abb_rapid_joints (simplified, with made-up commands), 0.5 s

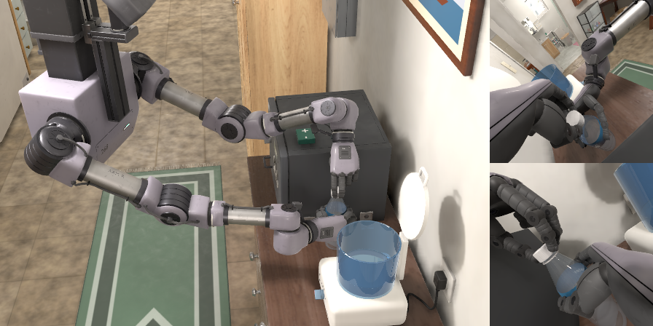R joints 47 -19 38 65 -41 -1, 690 155 122, -5 97 -24, 100 6 1, 42, tips 15 16 123, 23 71 125, 5 74 124, -14 78 121, -35 78 108. L joints 64 -3 50 35 -99 -63, 689 140 205, 2 -1 -100, -26 97 -1, 23, tips 17 -28 124, 22 -68 126, 5 -65 125, -12 -43 56, -28 -40 51. Torso joints 564. Base. Camera 961 -1220 1263, -31 76 -57, 94 34 -5
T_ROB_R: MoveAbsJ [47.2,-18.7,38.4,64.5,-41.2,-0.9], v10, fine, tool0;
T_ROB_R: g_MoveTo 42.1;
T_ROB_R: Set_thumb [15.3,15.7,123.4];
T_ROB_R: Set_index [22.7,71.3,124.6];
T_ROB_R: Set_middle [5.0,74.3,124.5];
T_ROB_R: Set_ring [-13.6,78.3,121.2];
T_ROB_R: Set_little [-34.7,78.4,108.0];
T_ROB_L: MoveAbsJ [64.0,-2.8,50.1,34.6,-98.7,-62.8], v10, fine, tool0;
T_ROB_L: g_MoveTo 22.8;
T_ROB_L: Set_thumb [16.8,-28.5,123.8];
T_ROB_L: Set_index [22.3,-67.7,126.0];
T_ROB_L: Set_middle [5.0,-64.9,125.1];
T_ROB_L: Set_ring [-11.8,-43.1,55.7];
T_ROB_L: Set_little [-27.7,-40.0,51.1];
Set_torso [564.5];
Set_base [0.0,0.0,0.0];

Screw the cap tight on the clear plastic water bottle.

T_ROB_R: MoveAbsJ [47.9,-17.9,37.4,65.9,-42.5,-1.1], v20, fine, tool0;
T_ROB_R: g_MoveTo 48.0;
T_ROB_R: Set_thumb [15.3,12.6,123.6];
T_ROB_R: Set_index [22.8,75.6,124.5];
T_ROB_R: Set_middle [5.0,78.5,124.5];
T_ROB_R: Set_ring [-13.7,82.3,121.1];
T_ROB_R: Set_little [-34.9,81.5,107.3];
T_ROB_L: MoveAbsJ [64.6,-2.7,48.7,34.6,-99.4,-63.8], v20, fine, tool0;
T_ROB_L: g_MoveTo 29.8;
T_ROB_L: Set_thumb [16.5,-24.1,124.0];
T_ROB_L: Set_index [22.6,-71.5,126.2];
T_ROB_L: Set_middle [5.0,-69.8,125.2];
T_ROB_L: Set_ring [-11.7,-43.2,55.8];
T_ROB_L: Set_little [-27.5,-40.1,51.0];
Set_base [0.0,-0.3,0.0];
